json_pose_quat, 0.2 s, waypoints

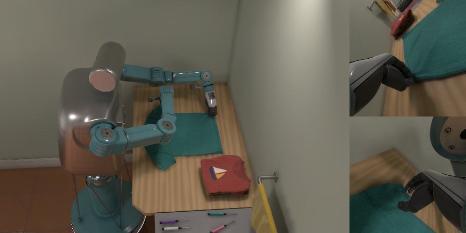R 381 264 831, 0 0 -100, 10 100 0, 38, tips 15 20 124, 21 73 125, 4 74 125. L 650 215 792, 7 0 -100, -24 97 -1, 1, tips 16 -41 122, 21 -57 124, 4 -57 124. Base. Camera 221 -1202 2220, 11 70 -71, 99 -14 2
{"right": {"position": [0.381, 0.264, 0.831], "rotation": [0.002, -0.048, -0.999, -0.002], "gripper": 0.038, "thumb": [0.015, 0.020, 0.124], "index": [0.021, 0.073, 0.125], "middle": [0.004, 0.074, 0.125]}, "left": {"position": [0.650, 0.215, 0.792], "rotation": [0.034, -0.119, 0.992, -0.003], "gripper": 0.001, "thumb": [0.016, -0.041, 0.122], "index": [0.021, -0.057, 0.124], "middle": [0.004, -0.057, 0.124]}, "base": [0.000, 0.000, 0.000]}

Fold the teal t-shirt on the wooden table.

{"right": {"thumb": [0.015, 0.021, 0.124], "index": [0.021, 0.074, 0.125], "middle": [0.004, 0.073, 0.125]}, "left": {"position": [0.650, 0.203, 0.792], "gripper": 0.000, "thumb": [0.017, -0.052, 0.118], "index": [0.021, -0.049, 0.121], "middle": [0.005, -0.054, 0.123]}, "base": [0.000, 0.010, 0.000]}
